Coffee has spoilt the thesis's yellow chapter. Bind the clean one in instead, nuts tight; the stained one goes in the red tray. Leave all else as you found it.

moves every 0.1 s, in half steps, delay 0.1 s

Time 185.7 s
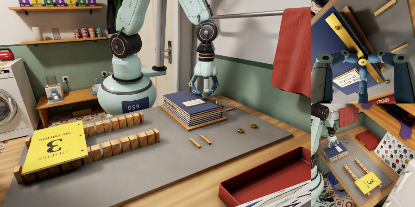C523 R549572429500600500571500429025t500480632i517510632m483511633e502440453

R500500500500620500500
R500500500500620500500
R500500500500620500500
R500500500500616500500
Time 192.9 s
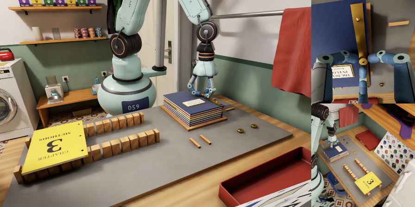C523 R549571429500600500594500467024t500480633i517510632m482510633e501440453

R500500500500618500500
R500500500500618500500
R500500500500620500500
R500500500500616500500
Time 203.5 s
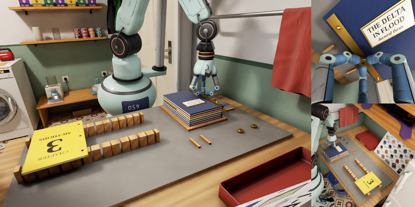C523 R549570429500600500422500562014t500485632i513508632m487507632e501440453

Rt500505497i491494494m509498495
Ri492494494m508498496
hold
hold
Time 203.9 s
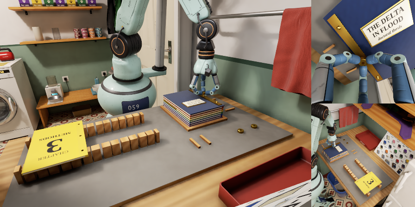C523 R549569429500600500422500563015t500485632i513508632m487508632e500439454

hold
hold
R500502500
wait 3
R502484493
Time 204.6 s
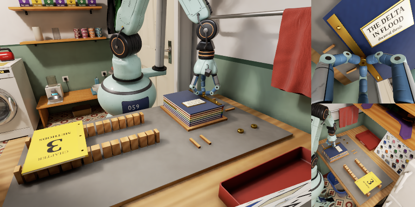C523 R549570429500600500422500563015t500485632i513508632m487508632e500439454

R503472486500508500500
R503476475500542500500
R503490464500576500500
R507498452500596500500i491495494m508497496
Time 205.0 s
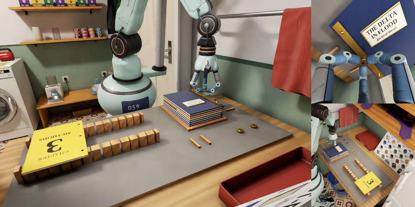C523 R550566426500600500431500573015t500485632i513508632m487508632e498438454

R507500448500600500500t500506496i489494493m510496495
R508500445500600500500t500507496i488494492m511496494
R508500445500602500500t500508495i488493491m511495493
R508500443500602500500
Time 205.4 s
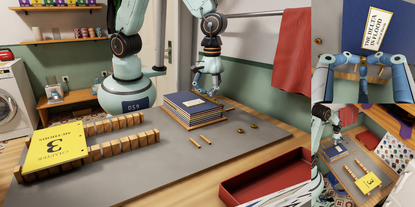C523 R551565415500600500499500600014t500485632i513509632m487508632e500441449

R507500441500604500500
R508500443498602501500
R508500445498602501500
R508500443500604500500
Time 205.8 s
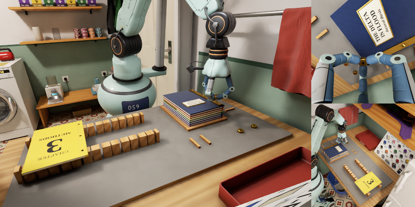C523 R552565403500600500569500573014t500485632i512509632m487508632e502445444

R508500443500604500500
R508500443500604500500
R508502443500604500500
R507504446500602500500
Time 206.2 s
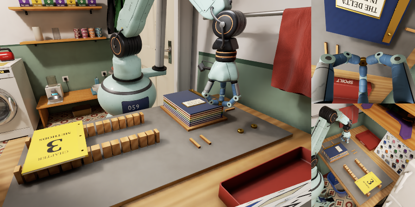C523 R554565390500600500600500503014t500485632i512509632m487508632e505449438

R506510450498600501500
R505528457498584501500
R505548464499562498500
R505568479499532498500
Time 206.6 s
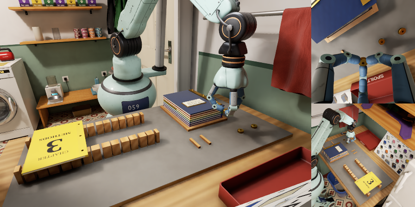C523 R555568379499600500577501436014t500485632i512509632m487508632e507456432

R502582493
R500568500
R498548501
R500524500t499506496i490493493m510497494
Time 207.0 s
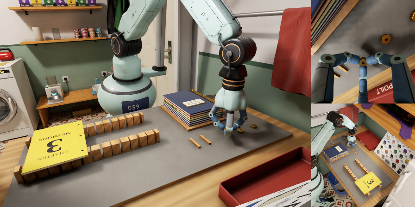C523 R556583377500600500567500426014t500485632i512509632m487508632e512464426

R500508500t500505497i492494494m509498495
hold
hold
R500500500500502500500
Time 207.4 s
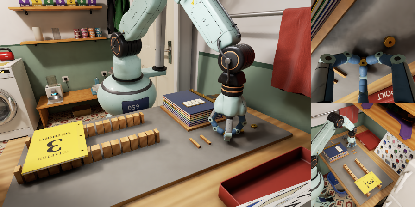C523 R555587377500600500568500426015t500485632i513509632m488508632e512466425

R500504500
R500508500
R500510500
R500508500
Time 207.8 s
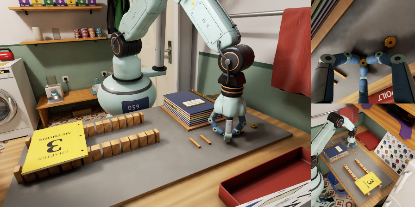C523 R555587377500600500567500426015t500485632i513509632m488508632e513466424

R500508500
R500500500i490494493m509496494
Rm509496495
hold
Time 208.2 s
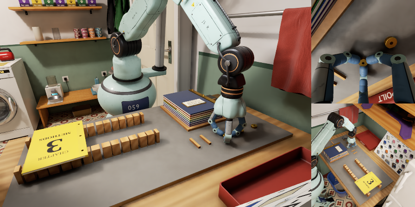C523 R555588377500600500567500426015t500485632i513508632m488508632e513467424

hold
hold
hold
Rt500504498i494496496m506497497
Rt500501500i499499500m501499500
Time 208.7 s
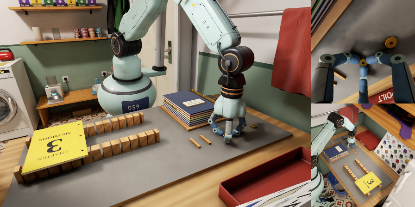C523 R556588377500600500567500426015t500485632i513508632m488508632e513467424

Rt500498500i501501500m499501500
Rt500496500i503502500m497502500
Rt500493500i505503499m494504499
Rt500493500i506503499m493504499
